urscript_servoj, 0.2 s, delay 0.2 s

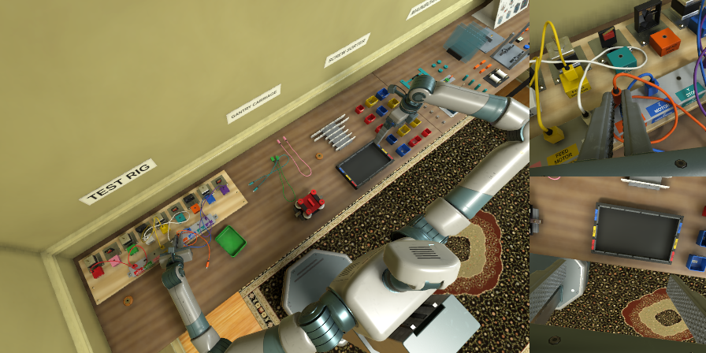R joints -5 124 16 113 124 -85 27, 438 -459 403, 0 0 -100, 0 -100 0, 128. L joints 14 53 -5 93 68 -55 -17, 682 510 71, 71 -26 -66, -34 -94 0, 10. Torso joints 694. Base. Camera 245 324 1353, 32 -24 -92, -59 -81 0
servoj([-0.0930, 2.1615, 0.2715, 1.9674, 2.1717, -1.4794, 0.4765]) # right
rq_move(0) # right
servoj([0.2403, 0.9335, -0.0818, 1.6294, 1.1837, -0.9529, -0.3041]) # left
rq_move(234) # left
set_torso([0.694])
set_base([0.000, 0.000, 0.0000])

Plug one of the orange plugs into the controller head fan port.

servoj([0.2259, 0.9256, -0.0825, 1.6308, 1.1753, -0.9394, -0.3063]) # left
rq_move(255) # left
set_base([0.000, 0.000, -0.0003])
